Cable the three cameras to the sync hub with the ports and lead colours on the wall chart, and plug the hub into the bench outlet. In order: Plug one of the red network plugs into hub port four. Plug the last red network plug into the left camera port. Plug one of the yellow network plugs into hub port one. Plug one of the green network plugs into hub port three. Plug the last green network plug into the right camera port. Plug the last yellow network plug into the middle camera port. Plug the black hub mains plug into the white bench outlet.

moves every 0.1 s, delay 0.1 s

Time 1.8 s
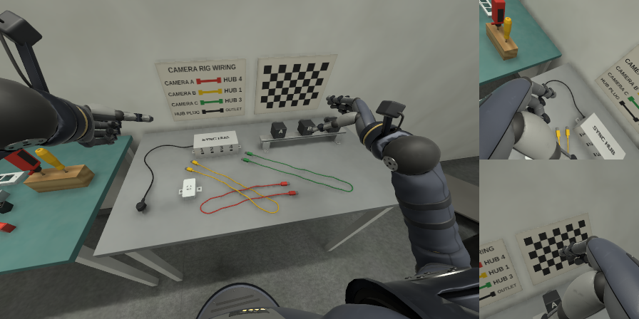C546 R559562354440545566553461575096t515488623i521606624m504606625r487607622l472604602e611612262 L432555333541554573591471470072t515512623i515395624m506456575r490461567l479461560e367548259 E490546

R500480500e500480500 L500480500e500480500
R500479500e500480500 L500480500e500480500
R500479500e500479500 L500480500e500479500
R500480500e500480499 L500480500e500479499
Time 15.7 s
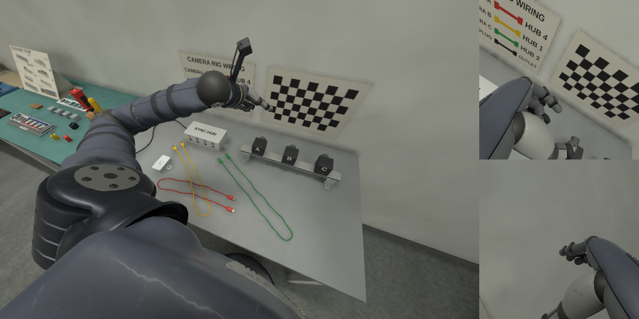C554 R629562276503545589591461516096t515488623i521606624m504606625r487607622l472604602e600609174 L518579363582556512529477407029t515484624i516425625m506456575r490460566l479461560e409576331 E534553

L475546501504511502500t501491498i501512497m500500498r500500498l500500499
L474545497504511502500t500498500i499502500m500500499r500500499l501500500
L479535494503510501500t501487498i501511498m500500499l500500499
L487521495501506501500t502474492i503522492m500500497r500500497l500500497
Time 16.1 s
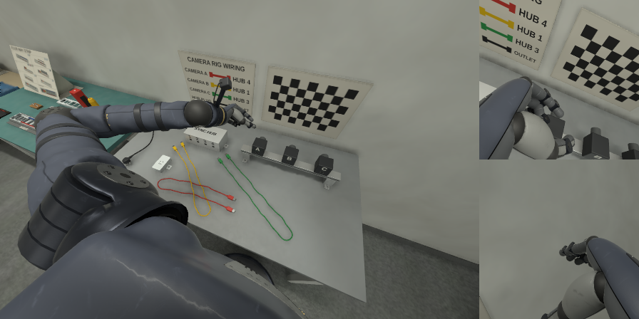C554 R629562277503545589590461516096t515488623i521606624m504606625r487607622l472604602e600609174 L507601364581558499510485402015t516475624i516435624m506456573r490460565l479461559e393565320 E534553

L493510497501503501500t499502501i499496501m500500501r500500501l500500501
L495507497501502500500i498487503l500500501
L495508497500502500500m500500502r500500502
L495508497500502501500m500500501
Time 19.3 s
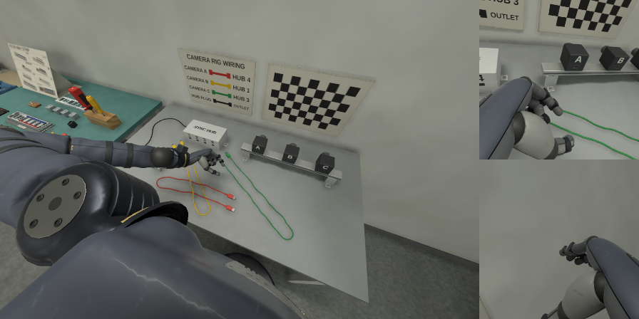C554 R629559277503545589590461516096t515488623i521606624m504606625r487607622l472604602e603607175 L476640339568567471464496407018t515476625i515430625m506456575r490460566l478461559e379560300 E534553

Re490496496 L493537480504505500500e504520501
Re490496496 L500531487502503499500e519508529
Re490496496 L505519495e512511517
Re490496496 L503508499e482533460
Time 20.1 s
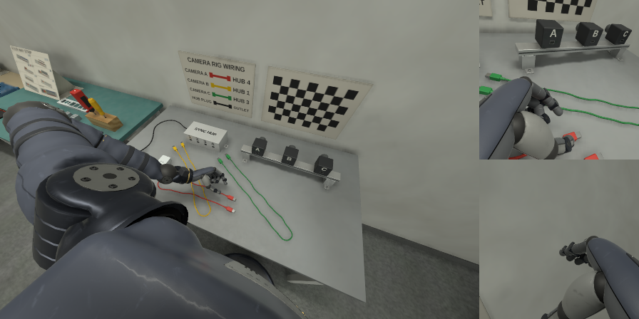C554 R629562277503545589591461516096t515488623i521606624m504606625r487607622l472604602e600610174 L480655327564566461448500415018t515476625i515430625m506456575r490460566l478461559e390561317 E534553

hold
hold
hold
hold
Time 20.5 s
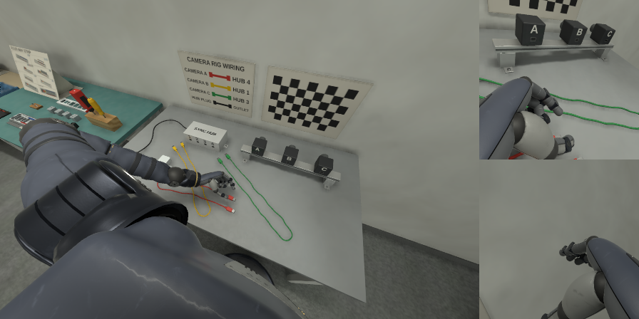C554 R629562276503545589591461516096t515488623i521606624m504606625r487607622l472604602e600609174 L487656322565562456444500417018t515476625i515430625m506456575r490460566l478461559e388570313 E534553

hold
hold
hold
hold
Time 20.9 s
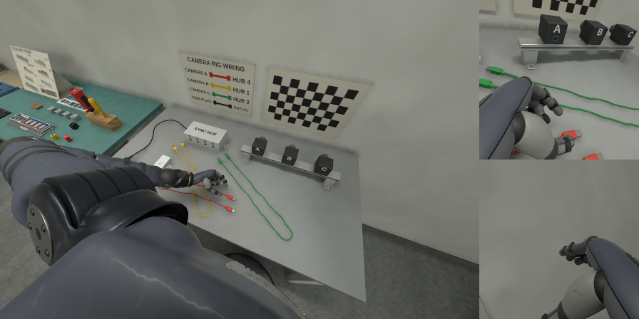C554 R629562276503545589591461516096t515488623i521606624m504606625r487607622l472604602e600609174 L476658328567566466455500411018t515476625i515430625m506456575r490460566l478461559e382572301 E534553

hold
L508506497
L514512494t500498499i500502500e504519497
L517516493501500500500t501493499i501504500m500500499l501500500e506525496
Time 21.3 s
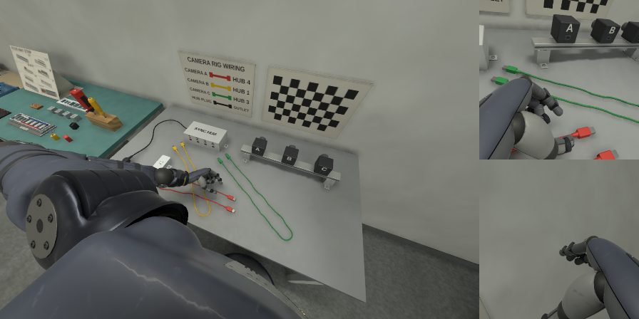C554 R629562276503545589591461516096t515488623i521606624m504606625r487607622l472604602e600609174 L474659329566568468457500410018t515476625i515430625m506456575r490460566l478461559e380573298 E534553

L517517493t500498500i500502500m500500499e507527494
L514517494t500495499i500504499
L511516495t500502500i499500500m500500501
L507514497m500500501
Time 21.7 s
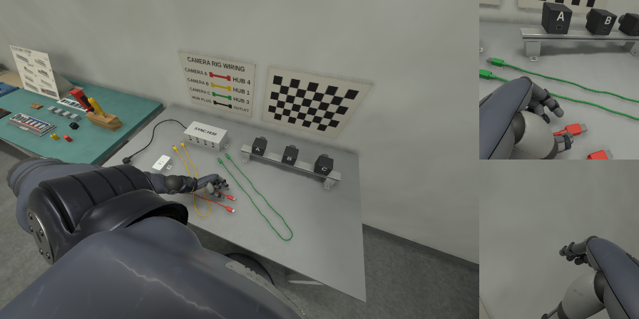C554 R629562276504545589591461516096t515488623i521606624m504606625r487607622l472604602e600609174 L481666327566568469457501410013t515472624i516433625m506456574r490460566l479461559e384583296 E534553

L504511498
L502506499
hold
hold
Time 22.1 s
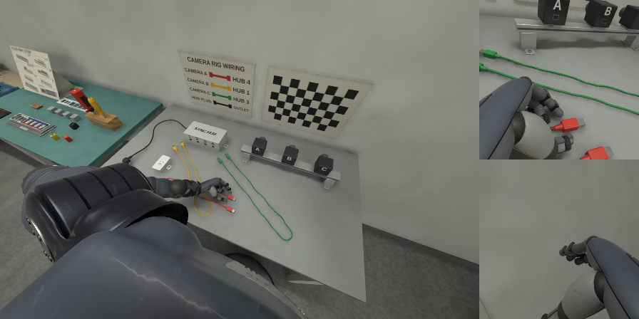C554 R629562276503545589591461516096t515488623i521606624m504606625r487607622l472604602e600609174 L484671325566568469457500410014t515474624i515432625m506456574r490460566l479461559e385588295 E534553

Lt500497500i500504500
Lt500496500i500505500
Li500505500
Lt500497500i501505500
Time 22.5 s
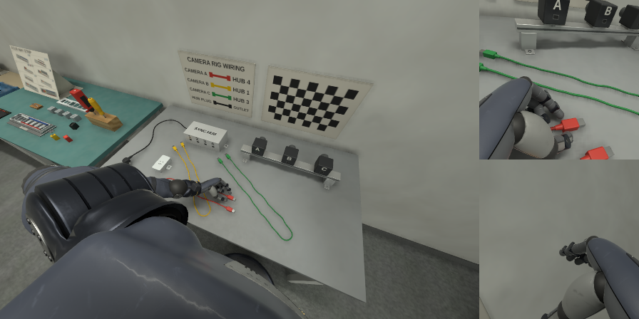C554 R629562277503545589591461516096t515488623i521606624m504606625r487607622l472604602e600609174 L484671325566568469457500410010t515471624i515436625m506456574r490460566l479461559e385588295 E534553

Lt500497500i501505500
Lt500497500i501505500
Lt500497500
Lt500496499i500506498m500500499
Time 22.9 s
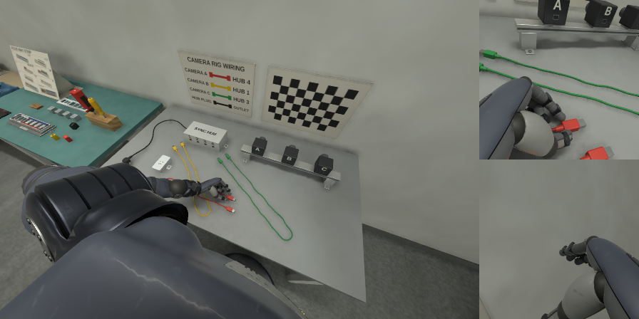C554 R629562277503545589591461516096t515488623i521606624m504606625r487607622l472604602e600609174 L484671325566568469457500410005t515469624i516440626m506456574r490460566l479461559e385588295 E534553

Lt501489497i502512496m500500497r500500497l500500498
Lt502484494i503516493
Lm500500497r500500497l501500497
Lt501483495i502516494m500500497r500500497
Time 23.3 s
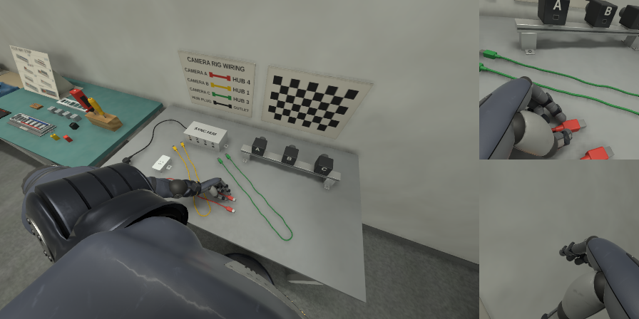C554 R629562277503545589591461516096t515488623i521606624m504606625r487607622l472604602e600609174 L484671325566568469457500410003t516468624i517442625m506456572r490460563l479461558e385588295 E534553

Lt501486496i501513496m500500497l501499498
Lt500491498i500508498m500500497r500500497l500500498
Lt501493499i501508498m500500497r500500497l500500498
Lt501493498m500500497l500500498
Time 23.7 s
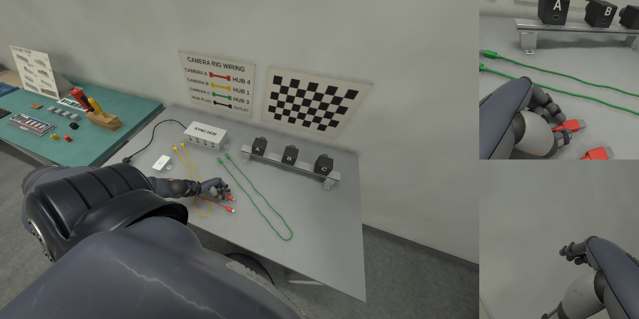C554 R629562277503545589591461516096t515488623i521606624m504606625r487607622l472604602e600609174 L484671325566568469457500410004t515467624i516442626m506456568r490460560l479460555e385588295 E534553

Lm500500497r500499498l500499498e501498505
Lm500500497
Le502495509
Lm500499499r500499499l500499499
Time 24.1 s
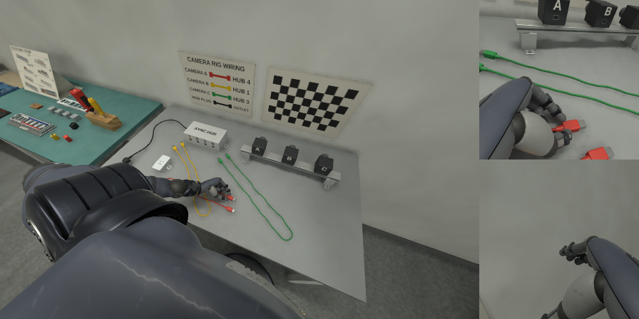C554 R629562276503545589591461516096t515488623i521606624m504606625r487607622l472604602e600609174 L484671325566568469457501410004t515468624i516442626m506456565r490460558l479459553e385588296 E534553

L500500500e503494512
Le503492515
Lr499499499e504492515
Le504492514
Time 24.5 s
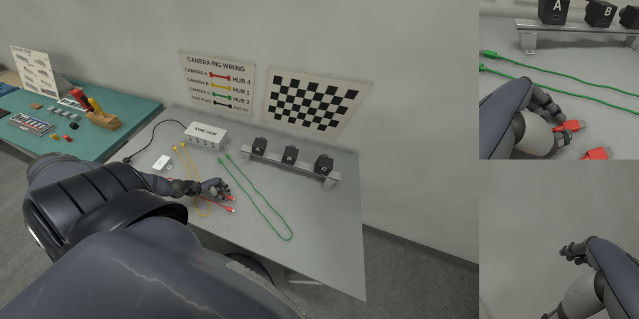C554 R629562276504545589591461516096t515488623i521606624m504606625r487607622l472604602e600609174 L484671325566568469457500410004t515468624i516442626m507455564r490459557l478458552e387585302 E534553

Le505492515
Le506493514
Le506493514
Le506494513
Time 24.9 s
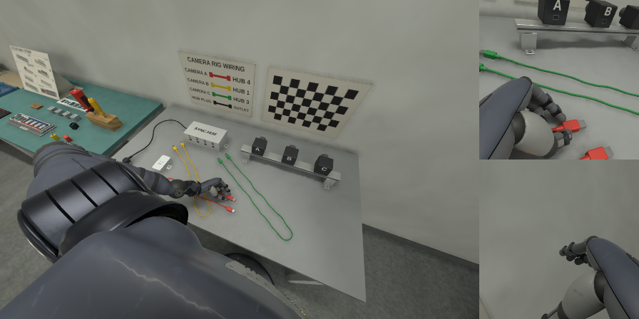C554 R629562277504545589591461516096t515488623i521606624m504606625r487607622l472604602e600609174 L484671325566568469457500410004t515468624i516442626m507455564r490458557l478458552e389582308 E534553

Le506494512
Le506494511
Le506495511
Le506496510
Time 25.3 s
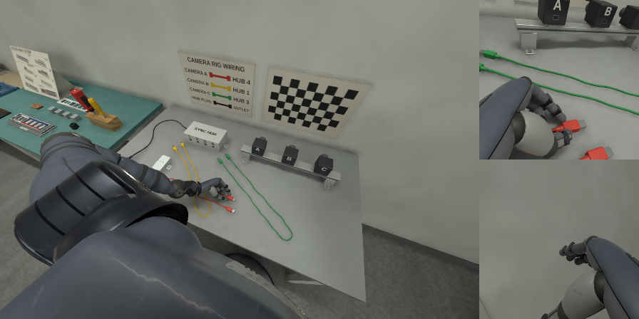C554 R629562276504545589591461516096t515488623i521606624m504606625r487607622l472604602e600609174 L484671325566568469457501410004t516468624i516442626m507455564r490458557l478458552e391579313 E534553

Le506495510
Le506495510
Le507496510
Le507497509
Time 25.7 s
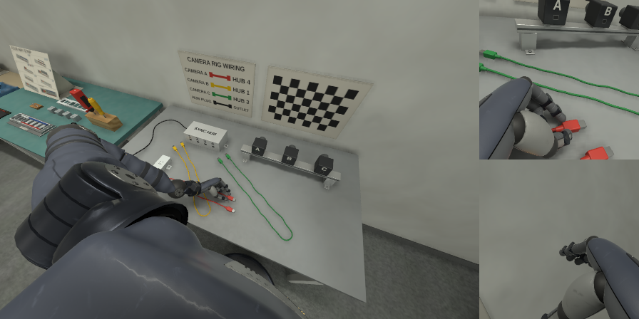C554 R629562276504545589591461516096t515488623i521606624m504606625r487607622l472604602e600609174 L484671325566568469457501410004t516468624i516442626m507455564r490458557l478458552e394577317 E534553

Le507496509
Le508496510
Le508495510
Le508495510
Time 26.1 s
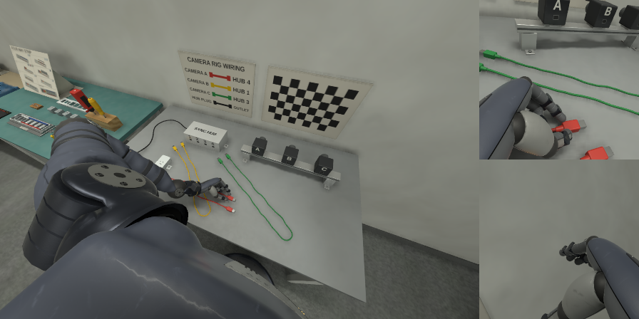C554 R629562277504545589591461516096t515488623i521606624m504606625r487607622l472604602e600609174 L484671325566568469457501410004t516468624i516442626m507455564r490458557l478458552e397575322 E534553

L500498500e507496508
L500490501
L498483504500498500500
L494483511500493500500
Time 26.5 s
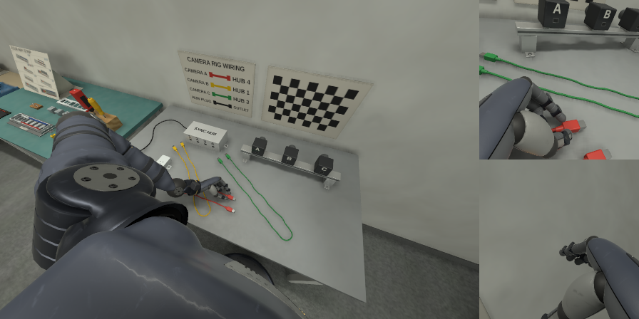C554 R629562276503545589591461516096t515488623i521606624m504606625r487607622l472604602e600609174 L484668326566568469457500410004t515468624i516442626m507455564r490458557l478458552e399572324 E534553

L492486517500488500500
L491490519500484500500
L491492519500482500500
L490494519500481501500
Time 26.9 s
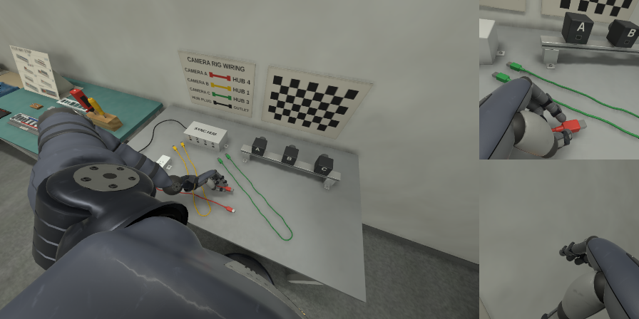C554 R629562277503545589591461516096t515488623i521606624m504606625r487607622l472604602e600609174 L481663332570568480472500404004t515468624i516442626m507455564r490458557l478458552e395568322 E534553

L489495519499481501500
L488496519500481500500
L489496519500481500500
L489496519500481500500
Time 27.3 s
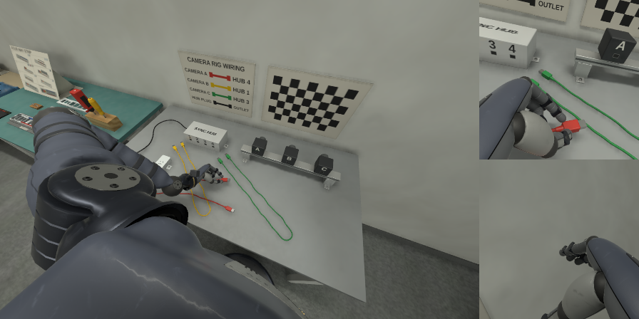C554 R629562277503545589591461516096t515488623i521606624m504606625r487607622l472604602e600609174 L475661342572569503504500400004t515468624i516442626m507455564r490458557l478458552e394567321 E534553

L488497519500481501500
L487498518500481501500
L487498517500481500500e506502506
L486498517500481500500
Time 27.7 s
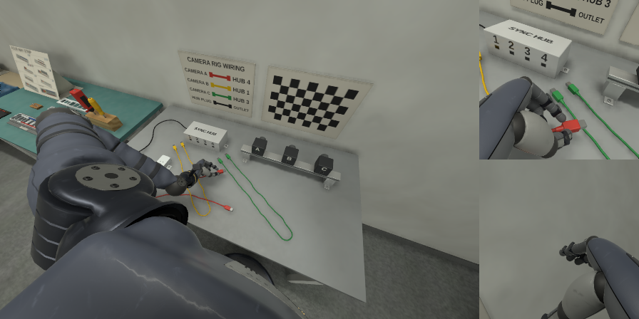C554 R629562276503545589591461516096t515488623i521606624m504606625r487607622l472604602e600609174 L470659351568569523532499405004t515468624i516442626m507455564r490458557l478458552e394567321 E534553

L486498517500481500500t500491498r500499500
L485499516500481501500t501490497i502510496m500500499
L485500516500481501500t501492498i501509497r500499499l500500499
L485500517500481501500i501507497
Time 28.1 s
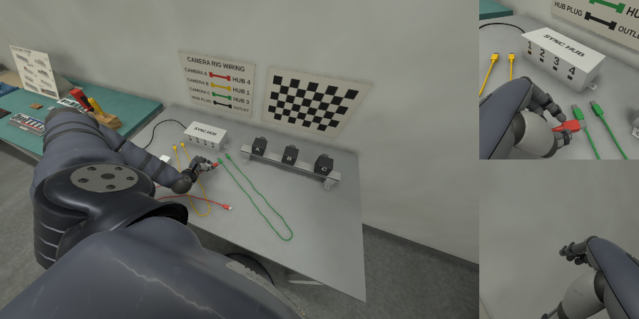C554 R629562276503545589591461516096t515488623i521606624m504606625r487607622l472604602e600609174 L463659359559570541558499418004t515468624i517442626m507455563r490457557l478458552e397568323 E534553

L485501516500481500500
L485501516500480500500l501500500
L485503516500481501500r500500501
L487504518500481501500i501508498
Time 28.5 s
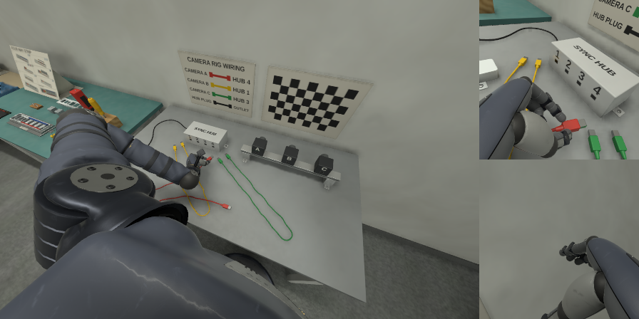C554 R629562276504545589591461516096t515488623i521606624m504606625r487607622l472604602e600609174 L456659367544570556579499439004t515468624i516442625m507455563r490457556l478458551e399571325 E534553

L490505518500482501500
L497506519500484500500
L502506521500487500500
L505506520499492500500
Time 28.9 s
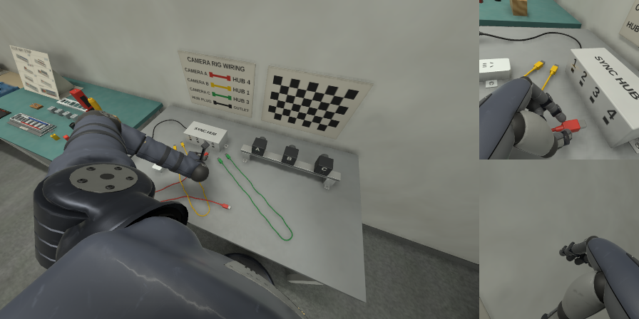C554 R629562276504545589591461516096t515488623i521606624m504606625r487607622l472604602e600609174 L452662374530570565591500458004t515468624i516442626m507455563r490457557l478458551e405575329 E534553

L505504516m500500501
L503502509500499501500
hold
hold
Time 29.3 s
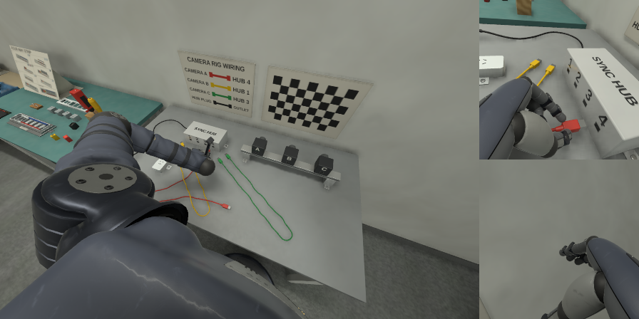C554 R629562276504545589591461516096t515488623i521606624m504606625r487607622l472604602e600609174 L453664381524571566594500465004t515468624i516442626m507455564r490457557l478458551e410577331 E534553

hold
hold
L504501502499499500500
L508502503
L509502505499499500500
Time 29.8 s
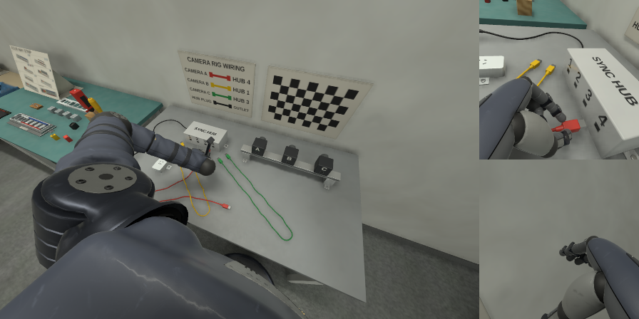C554 R629562277503545589591461516096t515488623i521606624m504606625r487607622l472604602e600609174 L453664381524571566594500465004t515468624i516442626m507455564r490457557l478458551e410578331 E534553

L506501507499499500500
L503500506
L502500504
L502500504
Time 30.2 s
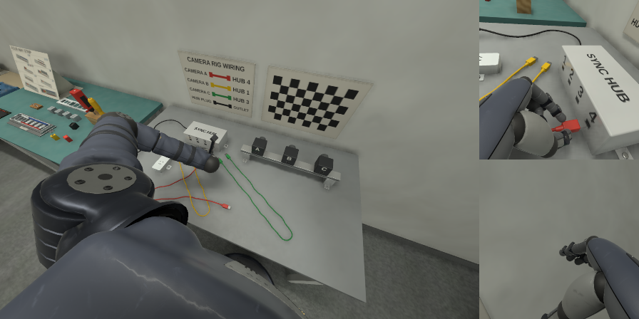C554 R629562276503545589591461516096t515488623i521606624m504606625r487607622l472604602e600609174 L456664384523572566594500467004t515468624i516442626m507455564r490457557l478458551e413579333 E534553

L502500505
L502500505
L502500505
L502500504t504491498i501509497
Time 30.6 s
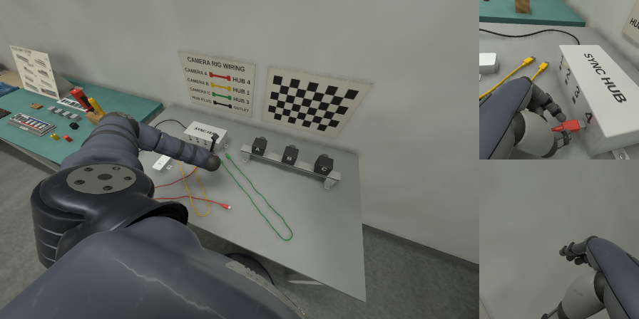C554 R629562277503545589591461516096t515488623i521606624m504606625r487607622l472604602e600609174 L457664386523572566594500467004t514468624i516442626m507455564r490457557l478458551e414579333 E534553

Lt504489497i501511496m500500499r500500499
L502500503t505487496i502513495
Lt504486496i502514495
L502500503500499500500t505481493i503518492
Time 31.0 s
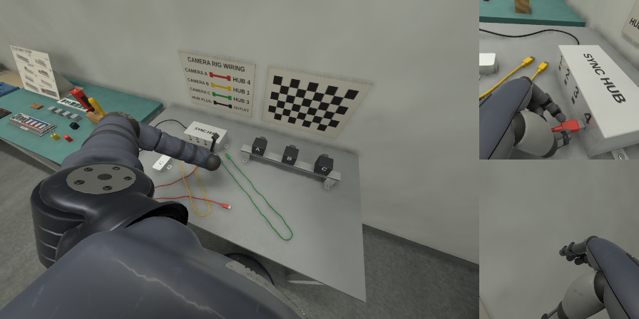C554 R629562277504545589591461516096t515488623i521606624m504606625r487607622l472604602e600609174 L457664386523572565594500467003t514467624i516442625m507455563r490457556l478458551e414579333 E534553

L504500506500498500500t506472488i506528487
L505500508500497500500t506470487i506529485
L505500507500495500500t502478489
L505499506500495500500t502477489i504522488
